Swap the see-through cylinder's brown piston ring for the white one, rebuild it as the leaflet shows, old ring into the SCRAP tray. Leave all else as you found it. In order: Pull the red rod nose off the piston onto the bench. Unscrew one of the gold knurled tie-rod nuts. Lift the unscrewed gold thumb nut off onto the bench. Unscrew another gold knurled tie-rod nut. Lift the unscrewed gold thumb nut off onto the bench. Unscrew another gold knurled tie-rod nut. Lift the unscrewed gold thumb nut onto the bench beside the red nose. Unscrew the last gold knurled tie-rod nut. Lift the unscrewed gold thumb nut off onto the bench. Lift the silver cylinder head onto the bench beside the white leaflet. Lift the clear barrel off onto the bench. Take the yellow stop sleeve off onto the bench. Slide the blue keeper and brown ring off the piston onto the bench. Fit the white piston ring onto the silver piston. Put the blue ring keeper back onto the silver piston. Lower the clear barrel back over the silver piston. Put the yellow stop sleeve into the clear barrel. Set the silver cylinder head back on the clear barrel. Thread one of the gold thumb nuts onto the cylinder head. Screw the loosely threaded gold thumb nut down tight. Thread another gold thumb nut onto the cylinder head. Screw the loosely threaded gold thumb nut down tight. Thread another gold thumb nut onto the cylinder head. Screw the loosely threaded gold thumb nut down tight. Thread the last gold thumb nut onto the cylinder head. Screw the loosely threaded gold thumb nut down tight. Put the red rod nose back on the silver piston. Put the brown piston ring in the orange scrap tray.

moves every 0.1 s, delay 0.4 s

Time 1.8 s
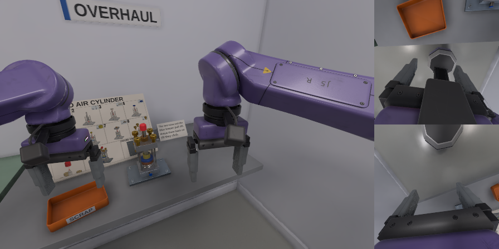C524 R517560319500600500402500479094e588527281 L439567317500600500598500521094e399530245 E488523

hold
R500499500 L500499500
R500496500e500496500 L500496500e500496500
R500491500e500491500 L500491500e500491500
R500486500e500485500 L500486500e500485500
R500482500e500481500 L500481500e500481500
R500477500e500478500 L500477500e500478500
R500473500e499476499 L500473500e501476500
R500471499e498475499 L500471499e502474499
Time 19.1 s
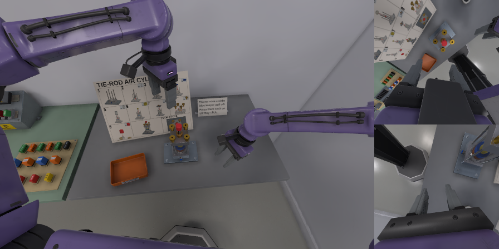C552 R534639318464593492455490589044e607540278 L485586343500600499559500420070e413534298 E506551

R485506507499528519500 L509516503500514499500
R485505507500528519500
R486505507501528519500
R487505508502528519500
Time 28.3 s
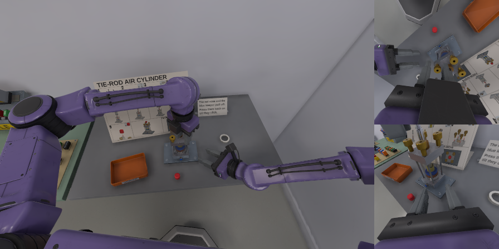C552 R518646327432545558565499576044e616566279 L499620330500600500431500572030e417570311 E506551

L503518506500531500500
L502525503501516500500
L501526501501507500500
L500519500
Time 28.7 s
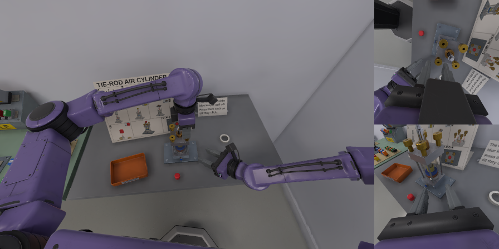C552 R518646327432545558565499576044e617566279 L501617335500600500496500600030e420575313 E506551

L500510499
hold
hold
L500500500500500500470
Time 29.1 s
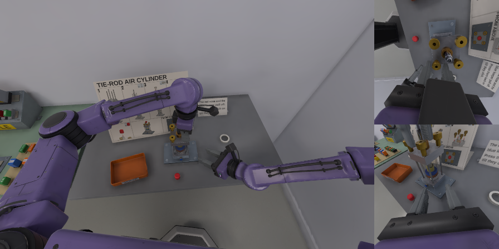C552 R518646327432545558565499576044e616566279 L501627336500600500518500598030e422584312 E506551

hold
hold
hold
hold
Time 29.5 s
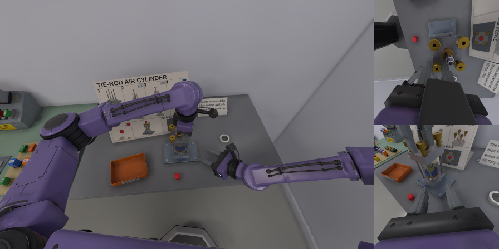C552 R518646327432545558565499576044e616566279 L501628336500600500518500598030e422585312 E506551

hold
L500500499499475500500e499493501
L500499499499450500500e499486502
L500499499499434500500
L500499499499431500500e499480502
L500499499500431500500
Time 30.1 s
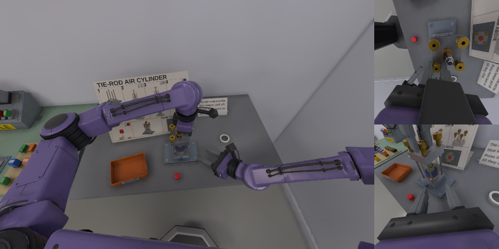C552 R518646327432545558565499576044e616566279 L501628336500600500517500599022e422585312 E506551

L500499500500431500500e500482501
L500499500500432500500
L500499500500432500500e500481500
L500499500500431500500
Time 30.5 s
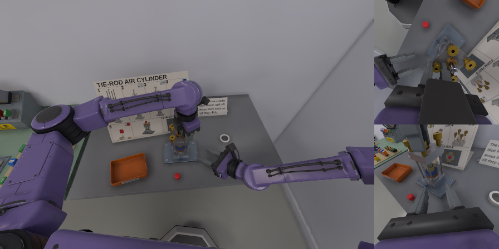C552 R518646327432545558565499576044e617566279 L501628336500600500438500579022e421579313 E506551

L500499500500431500500e501478499
L500499500500431500500
L500499500500432500500e502479498
L500499500500432500500
